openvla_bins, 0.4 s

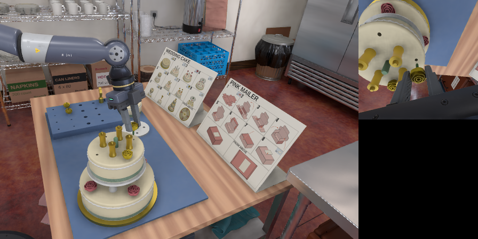R -142 17 819, 14 90 40, 57 -41 72, 27. Base. Camera 1502, 9 -84 -53

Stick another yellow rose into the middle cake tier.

127 134 131 128 128 128 1 128 128 128
